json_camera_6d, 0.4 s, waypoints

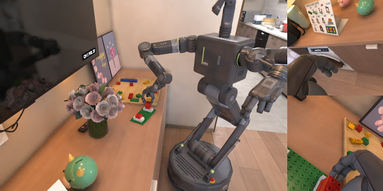R 30 48 1230, 0 88 47, -89 -21 40, 25, tips 16 26 124, 23 67 125, 6 66 125, -10 43 56, -22 42 51. L 394 62 652, 0 88 47, 84 -25 47, 77, tips 15 0 124, 24 -93 126, 6 -93 125, -10 -40 66, -21 -39 60. Base. Camera 692, 0 -88 -47
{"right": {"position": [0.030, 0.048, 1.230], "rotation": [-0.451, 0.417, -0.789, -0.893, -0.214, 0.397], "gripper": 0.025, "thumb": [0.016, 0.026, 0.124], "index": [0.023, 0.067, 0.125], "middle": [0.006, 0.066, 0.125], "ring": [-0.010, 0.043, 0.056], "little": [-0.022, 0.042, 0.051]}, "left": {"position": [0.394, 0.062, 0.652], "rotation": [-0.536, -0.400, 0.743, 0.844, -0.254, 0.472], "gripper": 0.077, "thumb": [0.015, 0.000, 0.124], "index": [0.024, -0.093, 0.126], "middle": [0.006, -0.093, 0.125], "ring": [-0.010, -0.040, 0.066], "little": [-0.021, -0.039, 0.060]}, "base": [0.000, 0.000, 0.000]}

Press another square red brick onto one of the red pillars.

{"right": {"position": [0.032, 0.051, 1.231], "rotation": [-0.451, 0.417, -0.789, -0.893, -0.214, 0.397], "gripper": 0.011, "thumb": [0.019, 0.060, 0.110], "index": [0.021, 0.050, 0.119], "middle": [0.005, 0.049, 0.118], "ring": [-0.010, 0.043, 0.055], "little": [-0.021, 0.042, 0.051]}, "left": {"position": [0.394, 0.063, 0.652], "rotation": [-0.536, -0.400, 0.743, 0.844, -0.254, 0.472], "gripper": 0.077, "thumb": [0.015, 0.000, 0.124], "index": [0.024, -0.093, 0.126], "middle": [0.006, -0.093, 0.125], "ring": [-0.010, -0.040, 0.065], "little": [-0.021, -0.040, 0.059]}, "base": [0.000, 0.000, 0.000]}
